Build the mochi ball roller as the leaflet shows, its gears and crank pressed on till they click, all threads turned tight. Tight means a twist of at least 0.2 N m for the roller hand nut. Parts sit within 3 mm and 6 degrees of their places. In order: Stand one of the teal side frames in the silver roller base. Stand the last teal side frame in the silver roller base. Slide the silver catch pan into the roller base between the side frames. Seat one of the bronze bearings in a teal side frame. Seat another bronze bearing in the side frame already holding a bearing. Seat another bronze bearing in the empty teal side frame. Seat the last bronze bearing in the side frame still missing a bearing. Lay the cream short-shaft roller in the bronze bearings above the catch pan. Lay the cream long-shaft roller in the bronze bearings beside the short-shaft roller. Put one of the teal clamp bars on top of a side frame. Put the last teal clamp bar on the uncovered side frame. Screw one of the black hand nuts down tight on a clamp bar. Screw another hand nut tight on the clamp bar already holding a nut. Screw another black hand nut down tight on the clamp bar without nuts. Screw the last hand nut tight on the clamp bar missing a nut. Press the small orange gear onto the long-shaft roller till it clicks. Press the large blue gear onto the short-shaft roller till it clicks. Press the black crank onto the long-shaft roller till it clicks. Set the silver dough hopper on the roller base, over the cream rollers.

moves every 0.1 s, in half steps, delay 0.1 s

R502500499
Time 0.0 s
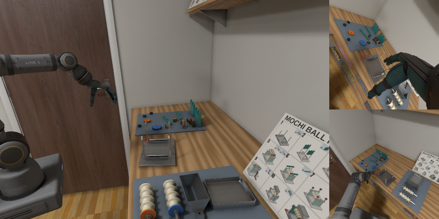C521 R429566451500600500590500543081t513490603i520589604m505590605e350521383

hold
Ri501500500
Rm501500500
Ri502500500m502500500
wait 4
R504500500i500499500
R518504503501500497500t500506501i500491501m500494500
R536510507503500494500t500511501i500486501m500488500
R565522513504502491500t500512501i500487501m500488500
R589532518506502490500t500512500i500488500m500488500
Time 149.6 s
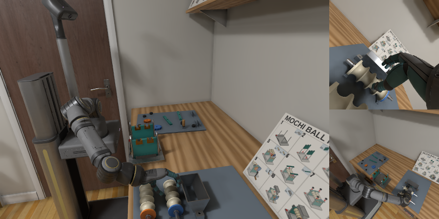C521 R498623379546588507587453513055t513506605i520573606m506573606e410565427

R508538502
R510536501
R511530503
R511524503
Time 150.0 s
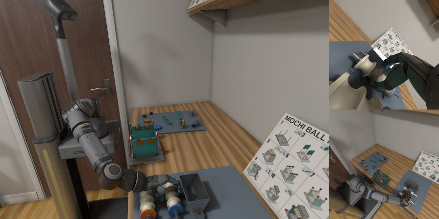C521 R499630379546588507587453513055t513506605i520573606m506573606e411570426

R508514502
R505508501
R503502501500500500500
hold
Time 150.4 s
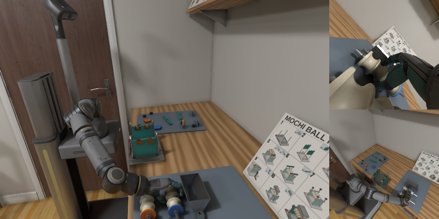C521 R500632379546588507587453513055t513506605i520573606m506573606e412571426

hold
R503502501t500503500i500498500m500497500
R503504501t500505500i500496500m500495500
Ri500496500m500495500
R503502501t500505500i500496500m500495500
Rt500499500i500499500m500500499
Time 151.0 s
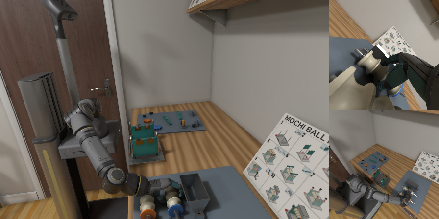C521 R501632379546588507587453513048t513509605i520570606m506569606e412572426

Rt500509499i499496500m500495499
Rt501520497i499491499m499490498
Rt502528494i499487498m499486497
hold
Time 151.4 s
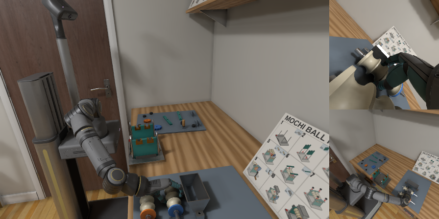C521 R501633379546588507587453513044t513511604i520568605m505568605e412572426

R500496500t502528493i499486498m500485496
R500482500
R497462499
R490442499
R484432500
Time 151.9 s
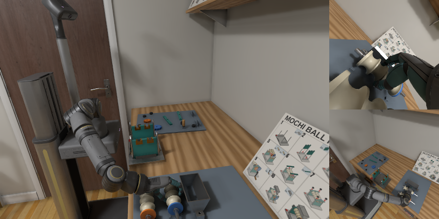C521 R500628379546588507587453513044t513511604i520568605m506568605e411569427

R479424508501500509500
R479420519499500519500
R481420539497500532500
R484422560497502539500
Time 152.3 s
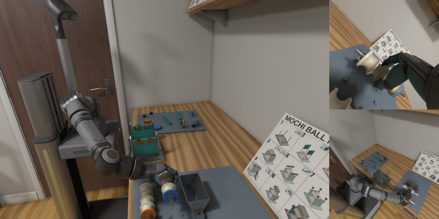C521 R496614382537593506592462513044t513511604i520567605m506568605e410555431

R486426580499504542500
R486430591500504544500
R486434603499504542500
R485436610498504540500
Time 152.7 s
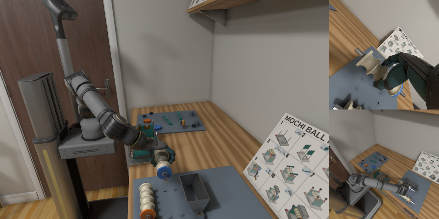C521 R492602397512599505599487510044t513511604i520568605m506568605e412537446

R483440618497504539500
R481444624498502536500
R477448629496500530500
R475454632496498525500
